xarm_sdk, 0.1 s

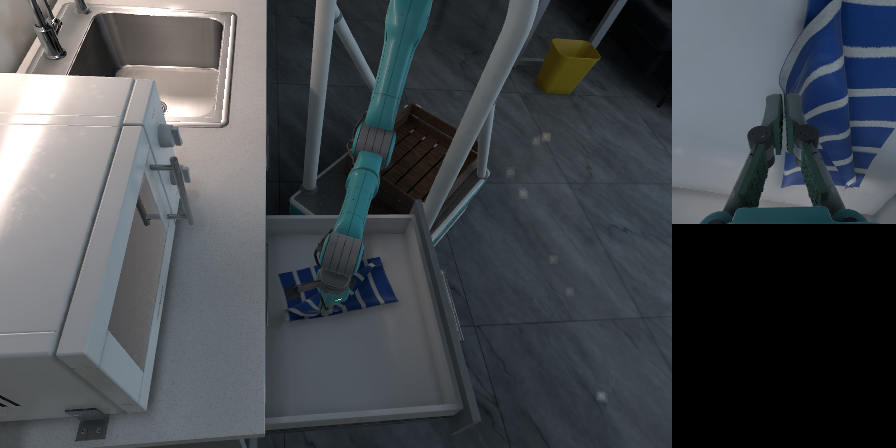R 871 264 706, 4 -2 -100, -48 -87 -1, 2. Camera 1255 478 1629, -51 -31 -80, -63 77 11
arm.set_servo_cartesian([870.5, 264.5, 706.1, -179.7, -2.5, -29.0])
arm.set_gripper_position(14)

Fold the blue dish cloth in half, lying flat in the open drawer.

arm.set_servo_cartesian([862.2, 246.8, 722.0, -180.3, -4.4, -20.2])
arm.set_gripper_position(0)
